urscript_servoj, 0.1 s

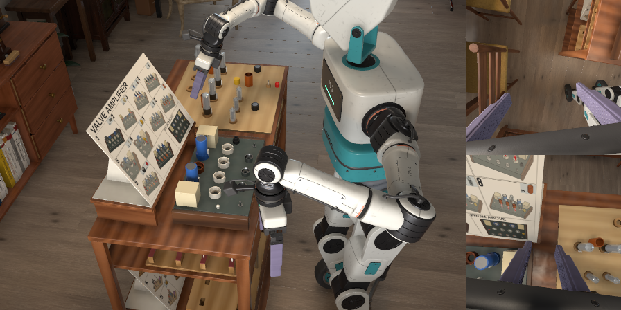R joints 108 54 -96 106 84 -90 73, 519 -292 218, 31 -12 -94, -38 -92 -1, 46. L joints 120 76 -99 99 -80 108 -156, 400 441 248, 0 0 -100, 0 -100 0, 128. Torso joints 401. Base. Camera 546 1246 1233, -7 -76 -65, -99 12 -4
servoj([1.8920, 0.9486, -1.6691, 1.8439, 1.4694, -1.5734, 1.2728]) # right
rq_move(164) # right
servoj([2.0903, 1.3308, -1.7305, 1.7255, -1.3896, 1.8914, -2.7253]) # left
rq_move(0) # left
set_torso([0.401])
set_base([0.000, 0.000, 0.0000])

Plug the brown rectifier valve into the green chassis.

servoj([1.8773, 1.0686, -1.6658, 1.8409, 1.4360, -1.5710, 1.1835]) # right
rq_move(148) # right
servoj([2.0905, 1.3303, -1.7306, 1.7266, -1.3902, 1.8916, -2.7241]) # left
set_base([0.000, 0.000, -0.0002])
